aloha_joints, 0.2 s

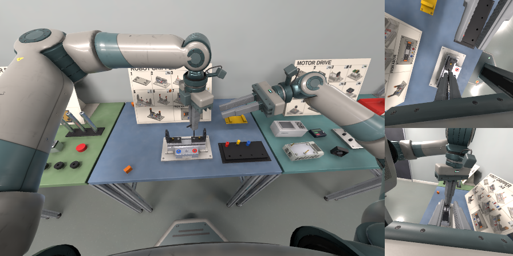R joints 53 63 -42 123 128 -55 -45, 479 -140 226, 0 94 -34, 100 0 0, 28. L joints 103 13 -88 109 104 -91 -145, 479 -32 157, -1 2 -100, -88 -48 0, 5. Torso joints 649. Base. Camera 134 -7 523, 67 -4 -74, -6 -100 0
[1.794, 0.225, -1.541, 1.909, 1.807, -1.588, -2.526, 0.04, 0.921, 1.098, -0.727, 2.152, 2.237, -0.956, -0.779, 0.22, 0.649, 0.000, 0.000, 0.000]

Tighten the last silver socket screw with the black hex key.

[1.827, 0.226, -1.558, 1.901, 1.839, -1.570, -2.330, 0.03, 0.921, 1.098, -0.727, 2.153, 2.237, -0.955, -0.779, 0.22, 0.649, 0.000, 0.000, 0.000]
